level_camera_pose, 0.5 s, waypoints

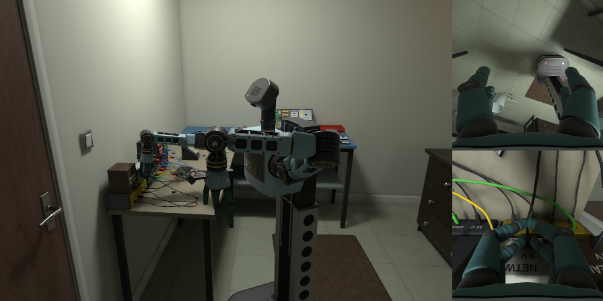R -442 674 1622, -8 100 1, -11 0 -99, 0, tips 18 -5 128, 19 5 128, -19 10 130, -19 -10 130. L -32 470 855, 0 100 0, -34 0 94, 112, tips 19 66 131, 19 -66 131, -19 -66 131, -19 66 131. Base. Camera 1600, 0 31 95, 100 1 0
R390669656492600501489500401000t500500500i500500500m500500500r500500500 L492618464500600500466500594112t500500500i500500500m500500500r500500500 B500500500

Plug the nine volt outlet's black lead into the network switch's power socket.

R389669655491600501489500401016t500488503i500511503m500506501r500494501 L491618464500600500466500594112
